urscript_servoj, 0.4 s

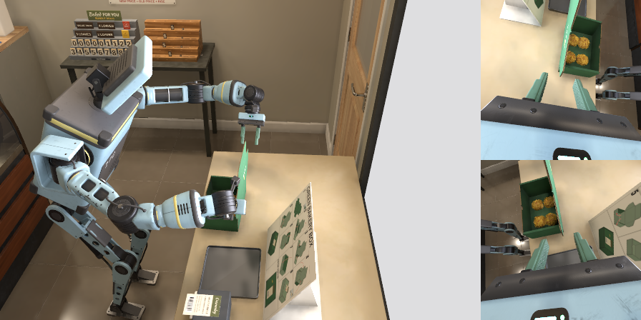R joints 110 34 -69 52 114 -88 -74, 651 -222 218, -2 66 -75, 100 4 1, 50. L joints 105 34 -61 62 107 -87 -64, 640 196 216, 1 -65 -76, -100 -1 0, 50. Torso joints 404. Base. Camera 895 -1256 1259, -16 77 -61, 98 18 -2
servoj([1.9173, 0.5899, -1.1997, 0.9103, 1.9920, -1.5405, -1.2899]) # right
rq_move(139) # right
servoj([1.8301, 0.5979, -1.0612, 1.0746, 1.8621, -1.5182, -1.1102]) # left
rq_move(139) # left
set_torso([0.404])
set_base([0.000, 0.000, 0.0000])

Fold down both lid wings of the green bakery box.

servoj([1.8423, 0.5581, -1.1994, 0.9658, 1.9565, -1.4468, -1.2612]) # right
servoj([1.7501, 0.5846, -1.0698, 1.1588, 1.8131, -1.4103, -1.0442]) # left
